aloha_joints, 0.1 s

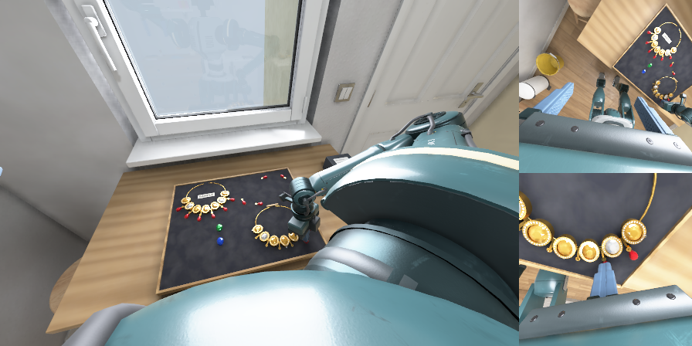R joints 55 82 -101 128 -116 70 41, 204 -342 843, -23 -6 -97, 20 -98 1, 0. L joints 136 37 -104 100 -52 98 -119, 389 150 1277, 0 0 -100, 0 -100 0, 110. Torso joints 470. Base. Head -39 44. Camera 93 -52 1402, 56 -46 -69, -63 -77 0
[2.373, 0.651, -1.815, 1.750, -0.910, 1.719, -2.070, 1.00, 0.966, 1.430, -1.758, 2.239, -2.017, 1.223, 0.715, 0.00, 0.470, 0.000, 0.000, 0.000, -0.687, 0.767]

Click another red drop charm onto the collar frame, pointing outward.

[2.373, 0.652, -1.815, 1.752, -0.910, 1.718, -2.070, 1.00, 0.975, 1.441, -1.750, 2.252, -2.006, 1.238, 0.706, 0.21, 0.471, 0.000, 0.000, 0.000, -0.685, 0.766]
